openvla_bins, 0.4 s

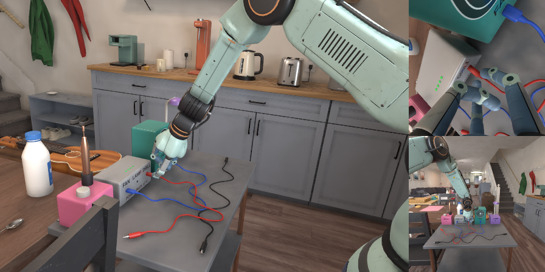R -148 104 909, -50 75 44, 80 59 -10, 24, tips 0 28 102, 13 8 147, -14 8 146. Base. Camera 471, 6 -94 -34

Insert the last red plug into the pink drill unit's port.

148 120 88 128 90 119 42 128 128 128 128 128 128 128 128 128 128 128 128
